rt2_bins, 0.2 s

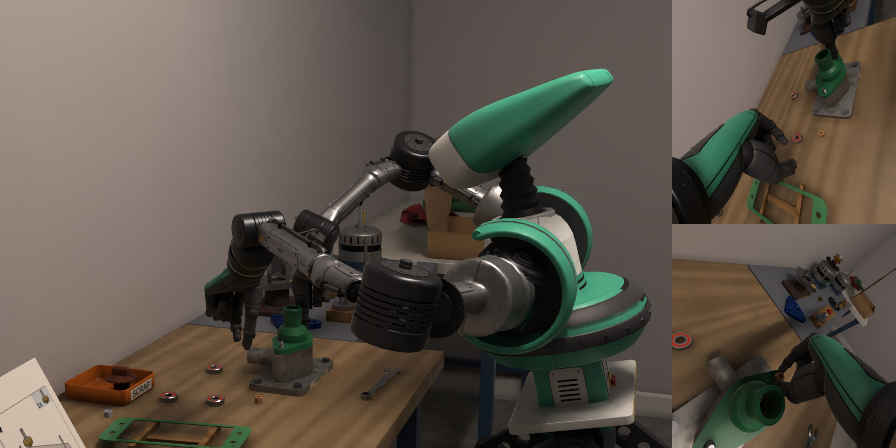R 487 -53 89, -1 1 -100, 41 -91 -1, 3, tips 13 33 125, 16 58 124, 7 44 64, -10 42 57, -22 41 52. L 493 216 137, 1 0 -100, -71 70 0, 15, tips 15 -26 124, 15 -68 126, 6 -44 74, -10 -40 66, -21 -39 59. Base. Camera -102 1554 575, 31 -94 -17, -95 -31 1

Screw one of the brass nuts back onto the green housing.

0 127 128 128 130 127 193 243 128 127 128 128 130 128 128 128 128 128 128 128 128 128 128 128 128 128 128 128 128 216 128 128 128 128 128 128 128 128 128 128 128 128 128 128 128 128 128 128
